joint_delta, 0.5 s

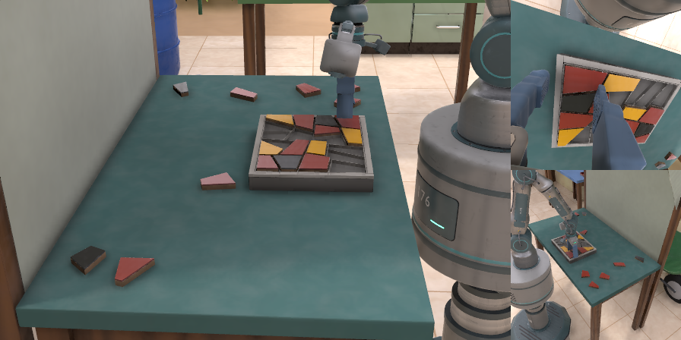R joints 46 8 144 19 33 -34, 269 -179 68, 9 17 -98, 46 87 19, 71. Torso joints 140. Base. Camera 870 1006 604, -29 -85 -45, -94 33 -2

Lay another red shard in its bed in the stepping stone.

R713567426512485624494 B500500500
